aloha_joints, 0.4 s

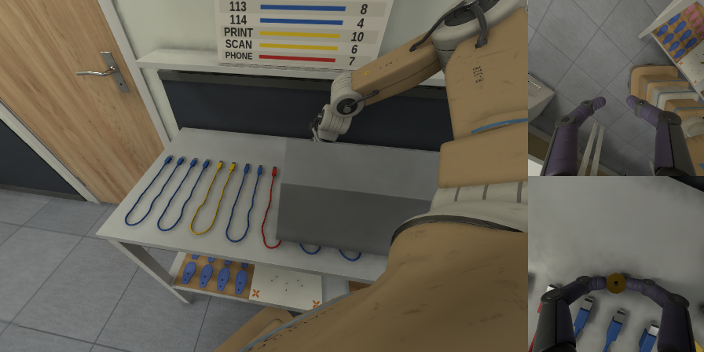R joints -48 127 16 105 -39 -5 -112, 414 -494 -6, 28 -13 -95, -44 -90 0, 22, tips 0 -20 130, 0 19 131. L joints 164 48 -144 111 -84 40 -136, 318 409 223, 0 0 -100, 0 -100 0, 30, tips 0 24 146, 0 -23 147. Torso joints 416. Base. Head -37 46. Camera 94 -48 480, 56 -41 -72, -60 -80 0
[2.870, 0.842, -2.517, 1.945, -1.463, 0.703, -2.381, 0.24, 0.000, 0.024, 0.146, 0.000, -0.023, 0.147, -0.831, 2.211, 0.279, 1.838, -0.684, -0.081, -1.950, 0.18, 0.000, -0.020, 0.130, 0.000, 0.019, 0.131, 0.416, 0.000, 0.000, 0.000, -0.638, 0.801]

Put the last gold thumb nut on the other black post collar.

[2.870, 0.842, -2.517, 1.945, -1.463, 0.703, -2.381, 0.24, 0.000, 0.024, 0.146, 0.000, -0.023, 0.147, -0.832, 2.209, 0.278, 1.838, -0.683, -0.082, -1.952, 0.05, 0.000, -0.014, 0.126, 0.000, 0.008, 0.126, 0.416, 0.000, 0.000, 0.000, -0.636, 0.800]
